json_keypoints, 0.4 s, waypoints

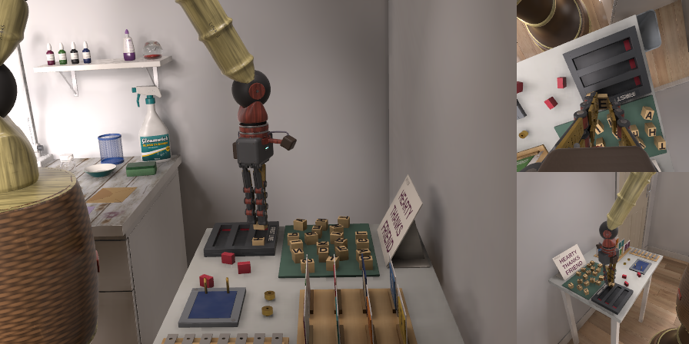R 561 3 80, 0 -1 -100, 64 77 0, 20. Base. Camera 178 -1300 550, 27 92 -27, 95 -30 -6
{"arm": {"points": [560.2, 4.1, 199.8, 547.9, -12.0, 79.9, 573.4, 18.4, 79.7]}, "base": [0.0, 0.0, 0.000]}

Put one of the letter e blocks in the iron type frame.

{"arm": {"points": [560.1, 15.2, 190.2, 553.1, -2.0, 70.2, 567.9, 32.8, 70.3]}, "base": [0.1, 0.1, 0.000]}
